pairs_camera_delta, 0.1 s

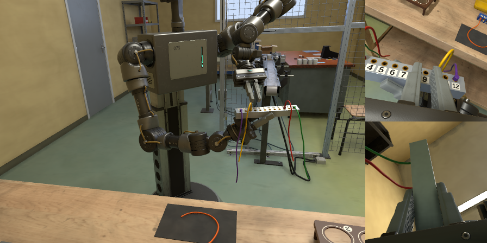R 305 -29 894, 81 -50 -31, -5 -58 81, 30. L 254 -82 881, 8 85 -52, -100 7 -4, 14. Camera 494, -5 -93 -36

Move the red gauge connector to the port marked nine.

R: position x=+1 y=-1 z=+0 rotation rx=-0.1 ry=+0.0 rz=+0.0 grip=-30 | L: position x=+28 y=-4 z=+0 rotation rx=+0.3 ry=+7.3 rz=+6.0
